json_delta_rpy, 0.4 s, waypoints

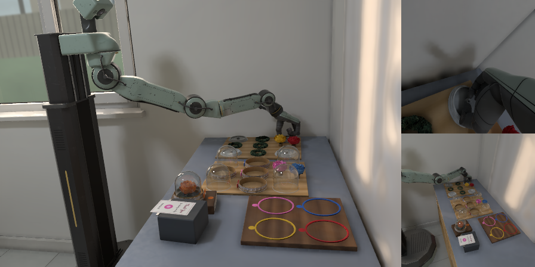R 846 325 12, 1 0 -100, 88 48 1, 6, tips 22 36 129, 24 69 131, 8 52 89, -14 48 80. Base. Camera 821 -1419 550, -23 94 -27, 97 21 -8

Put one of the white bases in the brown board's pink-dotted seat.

{"arm": {"position": {"x": -0.8, "y": -0.5, "z": -2.3}, "rotation": {"roll": -0.2, "pitch": 0.3, "yaw": 0.0}, "grip": 0.00, "thumb": {"thumb_x": 0.6, "thumb_y": 4.4, "thumb_z": -1.9}, "index": {"index_x": 0.6, "index_y": -2.7, "index_z": -1.7}, "middle": {"middle_x": 0.0, "middle_y": 0.1, "middle_z": -6.3}, "ring": {"ring_x": 0.0, "ring_y": 0.1, "ring_z": -5.8}}, "base": {"forward": -0.1, "left": 0.0, "turn_left": 0.0}}
